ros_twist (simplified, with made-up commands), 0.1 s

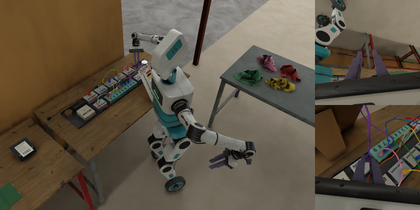R 105 -586 153, 17 69 -70, 96 -27 -3, 14. L -2 555 226, 50 -30 -81, 52 85 0, 31. Base. Camera 623 1131 1496, -28 -64 -72, -93 35 5

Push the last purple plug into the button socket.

right_twist: {linear: {x: -0.002, y: 0.002, z: -0.175}, angular: {x: 0.03, y: -0.05, z: 0.05}}
right_gripper: {position: 0.000}
left_twist: {linear: {x: 0.000, y: 0.000, z: 0.000}, angular: {x: 0.00, y: 0.00, z: 0.00}}
left_gripper: {position: 0.031}
cmd_vel: {linear: {x: 0.000, y: 0.000}, angular: {z: 0.00}}
